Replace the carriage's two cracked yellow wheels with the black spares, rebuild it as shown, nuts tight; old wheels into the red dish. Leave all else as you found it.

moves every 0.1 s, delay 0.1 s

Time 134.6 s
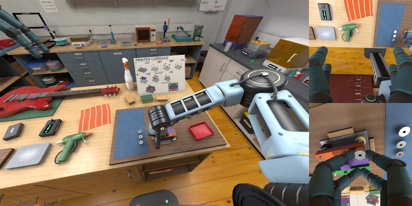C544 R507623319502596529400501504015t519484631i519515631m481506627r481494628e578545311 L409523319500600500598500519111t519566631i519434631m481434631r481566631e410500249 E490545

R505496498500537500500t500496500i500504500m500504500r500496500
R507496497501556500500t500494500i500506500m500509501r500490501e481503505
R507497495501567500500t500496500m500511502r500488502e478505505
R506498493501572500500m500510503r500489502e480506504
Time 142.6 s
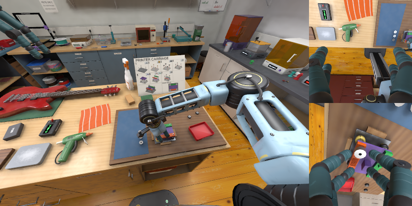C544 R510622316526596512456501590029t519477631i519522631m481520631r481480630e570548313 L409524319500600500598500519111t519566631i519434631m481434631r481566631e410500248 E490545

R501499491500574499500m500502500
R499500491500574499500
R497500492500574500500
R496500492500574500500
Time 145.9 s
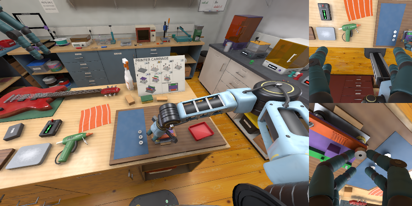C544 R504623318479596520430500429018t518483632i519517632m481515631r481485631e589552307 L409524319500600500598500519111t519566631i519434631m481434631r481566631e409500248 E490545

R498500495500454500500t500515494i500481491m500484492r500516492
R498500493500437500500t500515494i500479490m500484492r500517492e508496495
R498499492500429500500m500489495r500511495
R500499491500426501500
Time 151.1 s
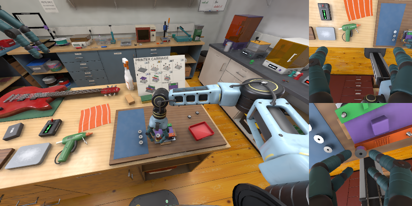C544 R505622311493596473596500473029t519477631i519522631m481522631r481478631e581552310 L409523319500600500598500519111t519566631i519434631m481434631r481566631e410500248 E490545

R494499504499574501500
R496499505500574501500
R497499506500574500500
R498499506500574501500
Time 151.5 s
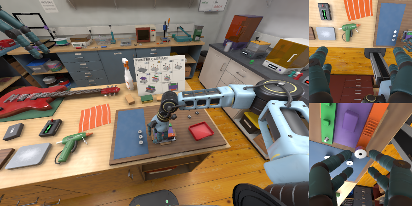C544 R503622313475596488544500410029t519477631i519522631m481522631r481478631e589551307 L409523319500600500598500519111t519566631i519434631m481434631r481566631e409500248 E490545

R500500507500574501500e501493499
R501501507500574501500 Le501501503
R502502506500570501500
R502502504500551501500
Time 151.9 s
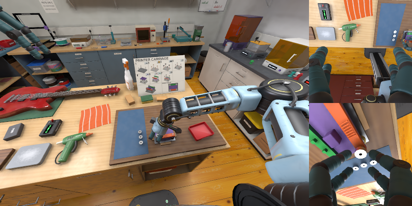C544 R503623316474596511463500407029t519477631i519522631m481522631r481478631e591549306 L409524319500600500598500519111t519566631i519434631m481434631r481566631e409499248 E490545

hold
hold
hold
hold
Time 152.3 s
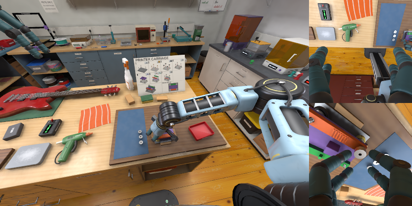C544 R503622318478596519434500425029t519477631i519522631m481522631r481478631e589550307 L409523319500600500598500519111t519566631i519434631m481434631r481566631e410500249 E490545

hold
R501500499500502500500t500510500i500495500m500495500r500509500
R502500499501504500500
Rt500505500i500495500m500495500r500504500
Rt500499500i500495500m500495500r500504500
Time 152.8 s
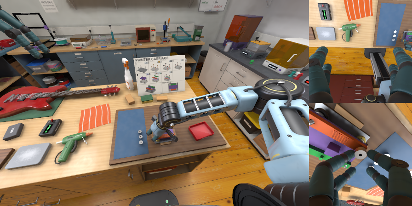C544 R504623318479596520432500427018t519484631i519518631m481518631r481485631e589550307 L409523319500600500598500519111t519566631i519434631m481434631r481566631e409500248 E490545

R500499498500501500500t500502500i500498500m500499500r500501500
R500500498500497500500t500508497i500491497m500492497r500509497
R499500497500477500500t500514495i500484493m500485493r500515493e506496497
R498500495500454500500t500516493i500480490m500482491r500518491 Le501501502
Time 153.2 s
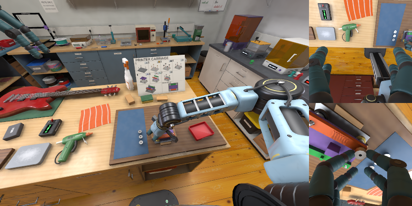C544 R503622317478596519436500423015t519485631i519516631m481510629r481492628e590550307 L409523319500600500598500519111t519566631i519434631m481434631r481566631e410500249 E490545

R498500492500437500500i500480491m500487494r500512494
R498499491500429500500t500515494r500510495
R500499491500426500500
R501499491500425501500
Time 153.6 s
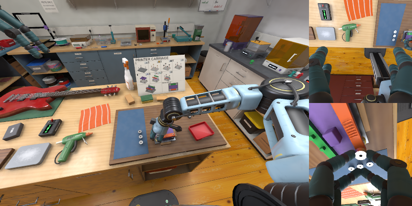C544 R503623315472596499505500400015t519485631i519516631m481507627r481495627e591549306 L409523319500600500598500519111t519566631i519434631m481434631r481566631e410500248 E490545

R503499491500425501500
R505499492500425501500
R506499493500425501500
R507499494499425500500
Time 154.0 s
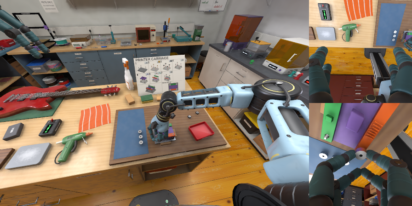C544 R504623312482596478578500438015t519486631i519516631m481507627r481495627e587551308 L409523319500600500598500519111t519566631i519434631m481434631r481566631e410499248 E490545

R508499496500424500500e469501511
R509500497500424500500
R509499500500425500500
R509499501500425500500
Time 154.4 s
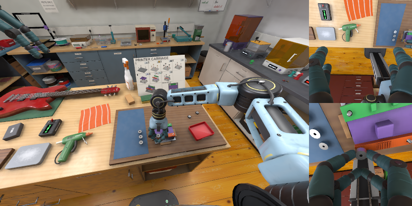C544 R507623311506596472598500519015t519486631i519516631m481507627r481495627e577552312 L409523319500600500598500519111t519566631i519434631m481434631r481566631e410500248 E490545

R508499503500425500500
R507499505500425500500e478494504
R505499506500425500500e481492503
R504499507500425499500e485491502
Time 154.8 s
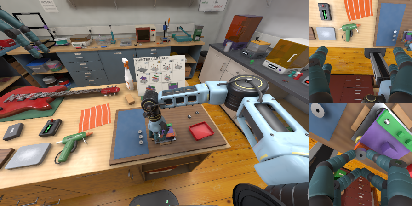C544 R510623313525596485551500586015t519486631i519516631m481507627r481495627e570550313 L409523319500600500598500519111t519566631i519434631m481434631r481566631e410500249 E490545

R502499508500425499500e490491501
R501499508500425499500i500479490e496490500
R499499507500425500500e502490499
R498499507500425500500e508490498
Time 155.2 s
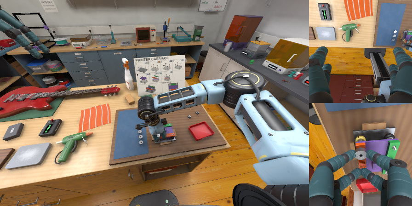C544 R510623316528596506479500598015t519486631i519516631m481507627r481495627e568548313 L409523319500600500598500519111t519566631i519434631m481434631r481566631e410500249 E490545

R496499506500426500500e512490497
R495499504500426499500e517490496
R494499503500426499500e521491495
R493499501500429499500e523492494
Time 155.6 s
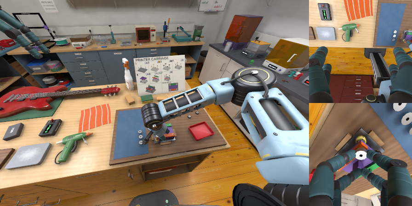C544 R508623319512596527408500539015t519486631i519517631m481507627r481495627e573544312 L409523319500600500598500519111t519566631i519434631m481434631r481566631e410500248 E490545

R495499500500448500500
hold
hold
hold
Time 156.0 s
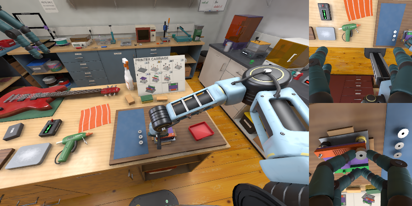C544 R506623319499596529400500496015t519486631i519517631m481507627r481495627e578543311 L409523319500600500598500519111t519566631i519434631m481434631r481566631e409500248 E490545

hold
hold
R501499499500502500500t500507498i500489496m500495498r500505498
R501498499500507500500t500499500i500499500m500499500r500499500
R503497498500527500500t500498500i500502500m500502500r500498500
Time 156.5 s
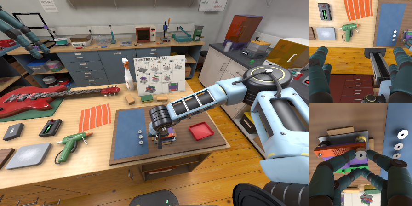C544 R506623319499596529400500495015t519486631i519517631m481507627r481495627e578543311 L409523319500600500598500519111t519566631i519434631m481434631r481566631e409500248 E490545

R505496498500548500500t500496500i500504500m500504500r500496500
R507496497500564500500t500494500i500506500m500509501r500491501
R507498495501571500500t500494500i500506500m500511503r500489503
R507499494501574500500i500502500m500510503r500489503
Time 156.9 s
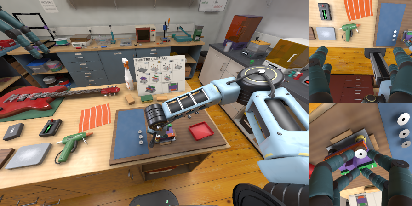C544 R508622318514596525412500547026t519480631i519522631m481513628r481488628e572545312 L409523319500600500598500519111t519566631i519434631m481434631r481566631e410500249 E490545

R505499492501575500500t500499500m500507502r500492502e484509503
R504499491500575500500e490507502
R503499491500575500500i500499500m500503500r500497501
R501500491500574500500m500502500
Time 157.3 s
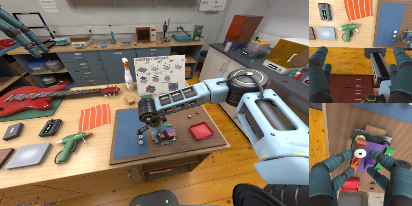C544 R510621316528596507477500597030t519477631i519523631m481521631r481479630e568547313 L409523319500600500598500519111t519566631i519434631m481434631r481566631e410499249 E490545

R499500491500574500500
R498500492500574500500r500499500
R496500492500575500500
R495499494500575500500
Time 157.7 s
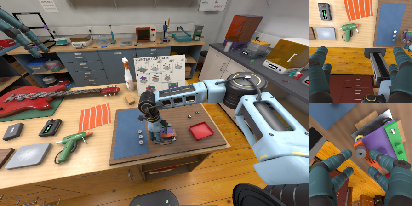C544 R510621313525596486549500587029t519478631i519523631m481523631r481478631e570549313 L409523319500600500598500519111t519566631i519434631m481434631r481566631e410499249 E490545

R494499495500575500500e523504495
R493499497500574500500e524500494
R493499498499574500500e528499492
R493500500499575501500e528500491
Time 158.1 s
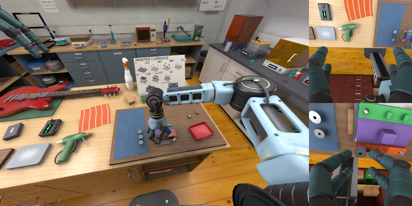C544 R507621311503596472599500511029t519478631i519523631m481523631r481477631e579551311 L409523319500600500598500519111t519566631i519434631m481434631r481566631e410499248 E490545

R493500502500575501500e527498490
R494499503500575500500e525497490
R495499504499575501500e521494490
R496500506499575501500e519494491
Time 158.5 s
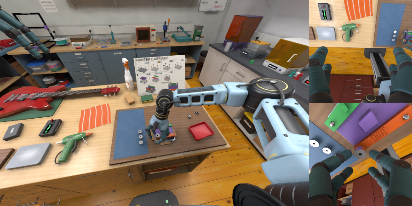C544 R504622312481596480574500432029t519478631i519523631m481523631r481477631e588550308 L409523319500600500598500519111t519566631i519434631m481434631r481566631e409500248 E490545

R497502506500571501500e512494494
R498502504500551501500
R499501501500529501500
hold
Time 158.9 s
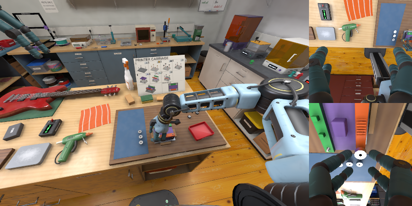C544 R502623315471596497511501401029t519478631i519523631m481523631r481477631e591549306 L409524319500600500598500519111t519566631i519434631m481434631r481566631e409500248 E490545

hold
hold
hold
hold
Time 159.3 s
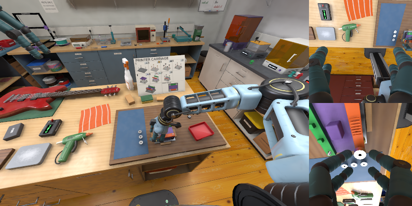C544 R502623315471596499505500400029t519478631i519523631m481523631r481477631e591549306 L409524319500600500598500519111t519566631i519434631m481434631r481566631e409500248 E490545

R500500500499501500500t500505500i500495500m500490500r500505500
R500500500499503500500
R500500500t500505500i500495500m500496500r500505500
Rt500505500i500495500m500497500r500505500
Rt500505500i500495500r500505500
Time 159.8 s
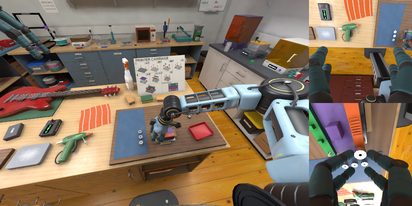C544 R502623315471596499503500400020t519482631i519518631m481515631r481482631e591549306 L409524319500600500598500519111t519566631i519434631m481434631r481566631e409500248 E490545

R501500499500496500500t500502499i500496499m500497499r500502499
R501500496500476500500t500507497i500488495m500490496r500509496
R502501494500453500500t500512495i500481492m500483493r500516493
R503500493500436501500t500513494i500479490m500483492r500517492
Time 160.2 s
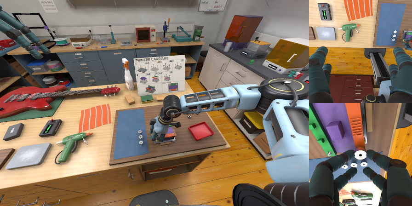C544 R502623315471596497510499400016t519484631i519517631m481511630r481487630e591549306 L409524319500600500598500519111t519566631i519434631m481434631r481566631e409500248 E490545

R504500492500428501500t500514494i500478490m500488494
R506500493500425501500r500511495
R507500494500424501500e473504510
R508499496500424501500e470502511
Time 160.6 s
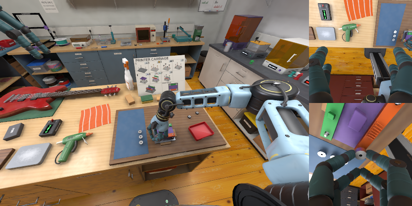C544 R504623312481596478575499434015t519485630i519516631m481505627r481493627e587552309 L409524319500600500598500519111t519566631i519434631m481434631r481566631e409500248 E490545

R508499497500424501500e469501510
R509500499500424501500e469500509
R509500501500424500500e472498507
R508500503500424500500e472496506
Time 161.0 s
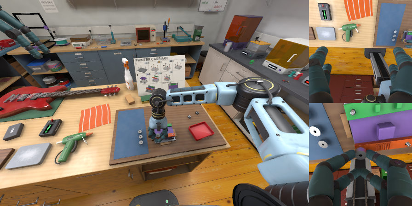C544 R507623311507596472597500525015t519485630i519516631m481505627r481493628e575552312 L409523319500600500598500519111t519566631i519434631m481434631r481566631e409500248 E490545

R507500504500424500500
R506499506500424500500
R504499507500424500500
R502500508500424500500
